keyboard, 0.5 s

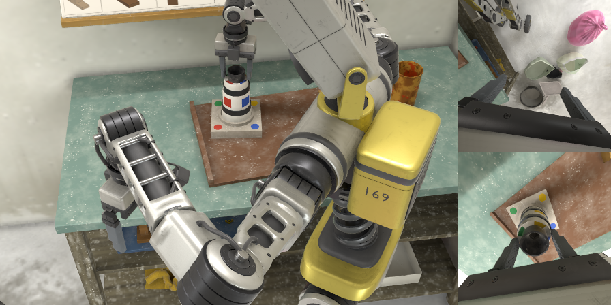R -1 1016 1380, 0 100 0, 98 0 -18, 65. L -170 782 643, 0 100 0, -49 0 -87, 110. Base. Camera 1216, -1 70 72, 100 2 0

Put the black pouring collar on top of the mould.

R> d14 r51 s17
